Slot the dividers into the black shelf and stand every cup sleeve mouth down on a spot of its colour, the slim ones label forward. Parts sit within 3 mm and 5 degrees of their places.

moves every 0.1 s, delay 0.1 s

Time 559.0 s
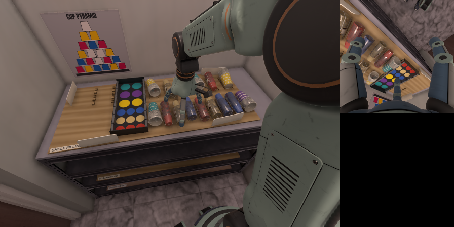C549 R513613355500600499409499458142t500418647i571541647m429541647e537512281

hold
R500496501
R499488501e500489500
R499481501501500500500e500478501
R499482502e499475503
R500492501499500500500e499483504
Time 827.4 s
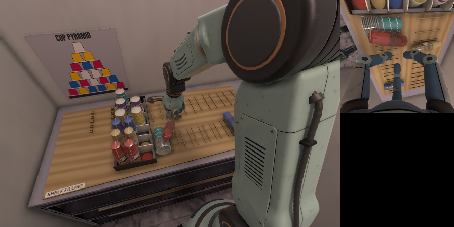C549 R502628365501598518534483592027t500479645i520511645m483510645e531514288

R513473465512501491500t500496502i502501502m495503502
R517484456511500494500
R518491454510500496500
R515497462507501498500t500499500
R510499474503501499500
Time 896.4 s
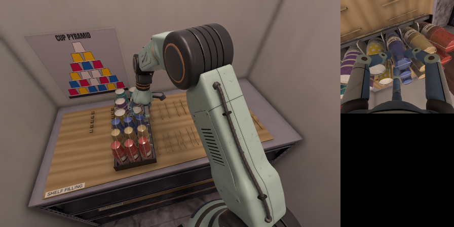C549 R466642367486596476449472419038t500477645i527513646m474513646e513538317

hold
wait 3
R500501500t500499500i494499499m506499499
R500502501t500495501i497501500m502501500
Rt500490501i502504500m498504500
Rt500489501i504505500m496505500
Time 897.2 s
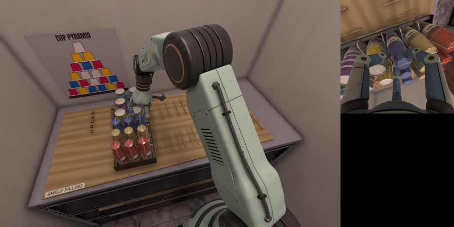C549 R466642368486596476449472419041t500474646i527513646m473513646e513538317

hold
R501500500
hold
hold
hold
R500496500
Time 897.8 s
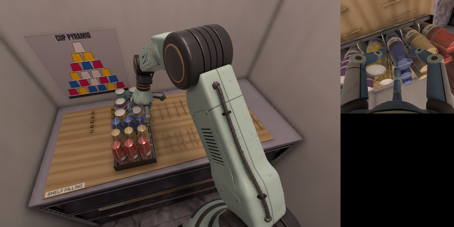C549 R466642368486596476449472419055t500465646i531518646m470518646e513538317

R500491500
R503483500
R507477500501501500500
R520476500504504498500
R534476500507506495500
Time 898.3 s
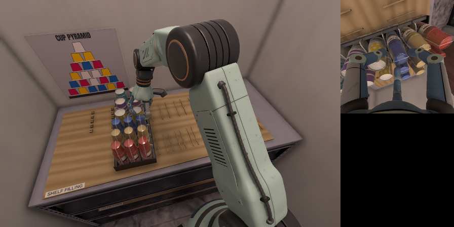C549 R469634368486596478448474419055t500465646i531518646m469518646e517532313

R545481499509509493500
R550485499511511491500
R546490499510510491500
R538493499508508493500
R527495500505504495500
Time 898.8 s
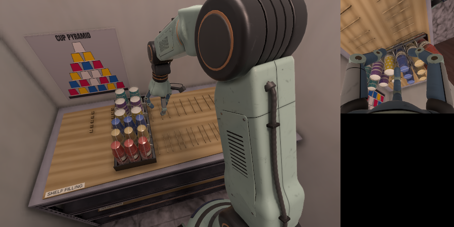C549 R493626368497600496432495427055t500465646i531518646m469518646e527520300

R516497501
R507499501500501499500
R502500500
hold
hold
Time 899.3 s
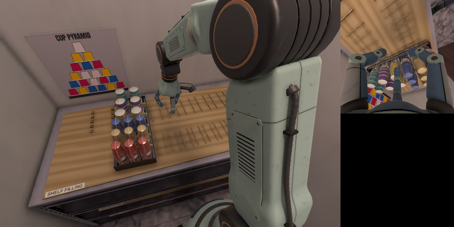C549 R500624368500600499430499429055t500465646i531518646m469518646e529519298

R495500495500501500500t500498500i502501500m498501500
R488500488500504500500
R479501478500515500500t500498500
R471502470499528501500
R464501463499541501500
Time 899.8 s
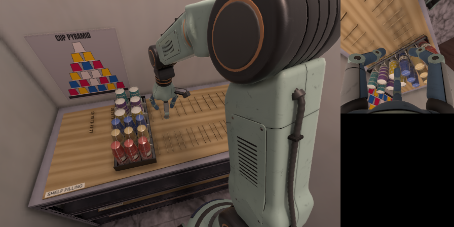C549 R491625359499600499415499447059t500462647i533519646m468519646e527517294

R460501459500550501500
R458502456500554502500
R458504455500554502500
R462505459499545502500
R466506465499534502500
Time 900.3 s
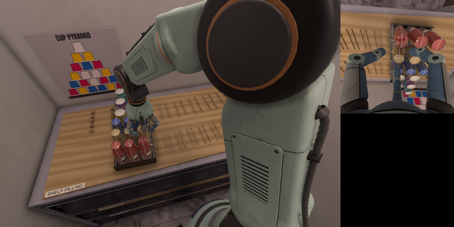C549 R471626338498600501405498530059t500462646i533519646m468519646e523515286

R476509476500520501500
R486512486500508501500
R494512494
R499509498
R500504500
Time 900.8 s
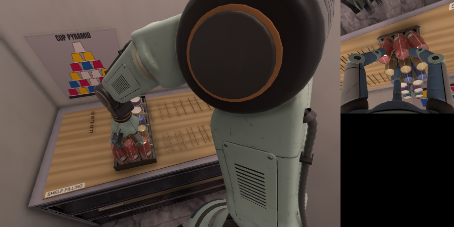C549 R462632328498600502416497554059t500462647i533519646m468519646e518516285

hold
hold
R499507499
R499514498
R499517499
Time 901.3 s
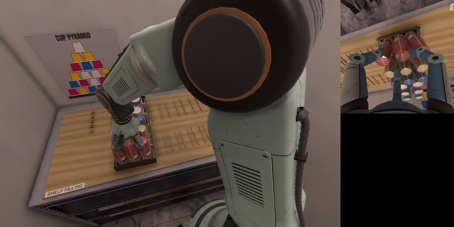C549 R461634328497600501416497554059t500462647i533519646m468519646e517517285

R499517499
R500514499
R500509500
R500504500
hold
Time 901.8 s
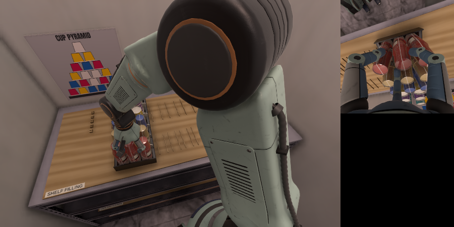C549 R461641328497600501416497554059t500462646i533519646m468519646e514519288

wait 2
Rt500512500i490494500m510494500
hold
Rt500508500i493496500m507496500
Rt500500499i497499499m503499499
R500500500t500500499i495498498m505498498
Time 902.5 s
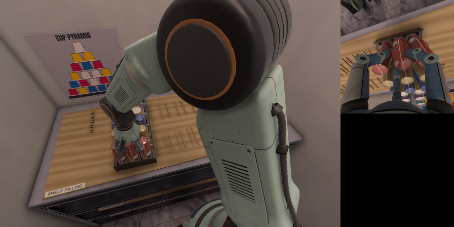C549 R461641328497600502416497554043t500472646i527514647m473514647e514519288

Rt500500499
R500499500
Rm505499498
hold
hold
hold
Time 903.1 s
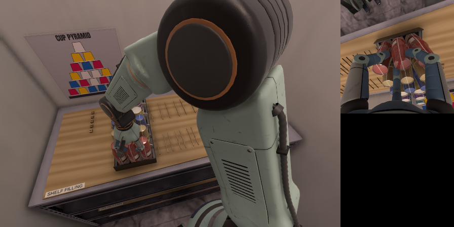C549 R461641328497600501416497554042t500473645i527513646m473513646e514519288

hold
R499500501
R498499502
R499498501
R500497500
R500496500
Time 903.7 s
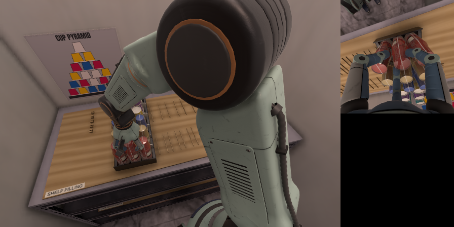C549 R461640328497600501416497554042t500473645i527513646m473513646e514519288

R500496501
R501498501
R501499501
hold
hold
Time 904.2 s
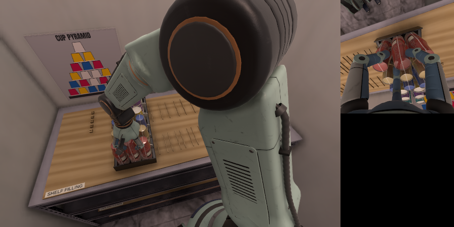C549 R461639329497600501416497554042t500473645i527513646m473513646e514519288

hold
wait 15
R499498500
hold
R501501501500500501500
R502504501499500502500
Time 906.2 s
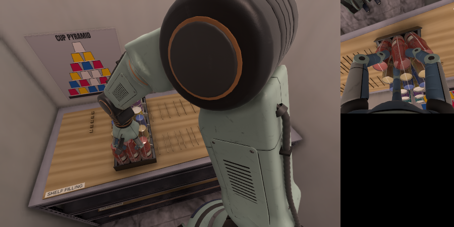C549 R461639329497600501416496554042t500473645i527513646m473513646e515518288

R501506501
R501506500
hold
R500501500
hold
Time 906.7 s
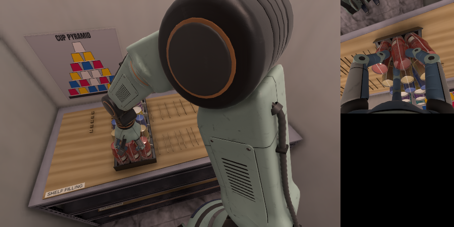C549 R461641329496600501416496554042t500473645i527513646m473513646e514519289

hold
hold
hold
R500501500
R500503500t500498500i497500499m503501499
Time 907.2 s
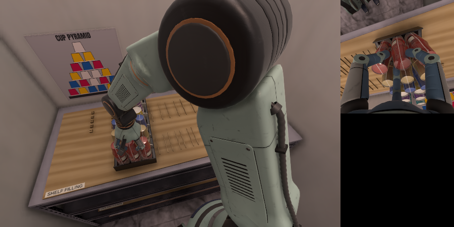C549 R461641329496600501416496554042t500473645i527513646m473513646e514519289

Rt500495501i500502500m499503500
R499501500t500493501i503504500m497504501
Rt500494501i504504501m496504501
Ri503504501m497503501
Ri502502500
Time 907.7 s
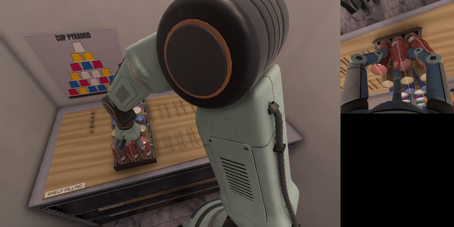C549 R461642329496600501416496554052t500466646i530517647m470517646e514519289

Ri500501500
hold
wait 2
R500496500
R500491500
R503483502
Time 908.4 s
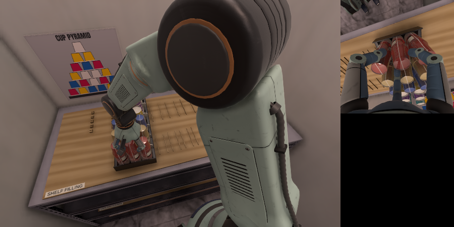C549 R461641329496600501416496554055t500465647i530518647m469518647e514519289

R509477504500501500500
R522478509500504499500
R535480515500508499500
R544484521499513499500
R549487523499516498500
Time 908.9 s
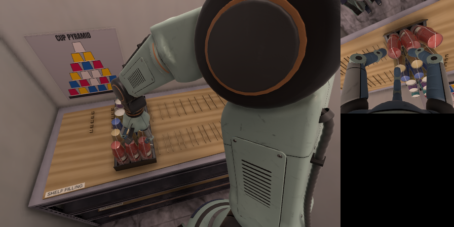C549 R472630334496600501421496561055t500465647i530518647m469518647e523515285

R552490524499518497500
R550493523499517497500
R546494521499514498500
R538496517500510498500
R527497512500506498500
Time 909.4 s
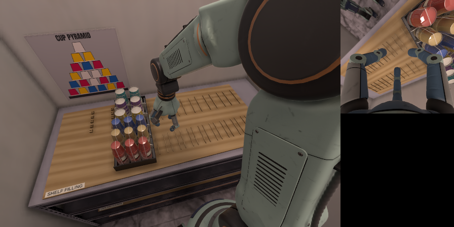C549 R499625346499600499442500581055t500465647i530518647m469518647e532512284

R516498507
R506499503
R502500501
hold
hold
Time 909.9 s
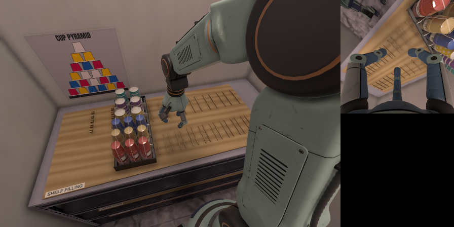C549 R505624349500600499445501583055t500465647i530518647m469518647e534512284

hold
hold
hold
hold
hold
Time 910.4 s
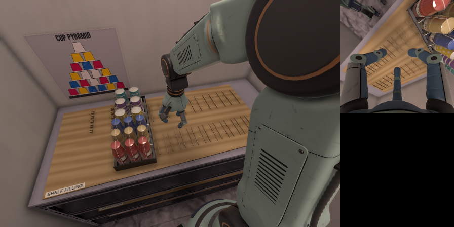C549 R505625349500600499444501583055t500465647i530518647m469518647e534512284

done
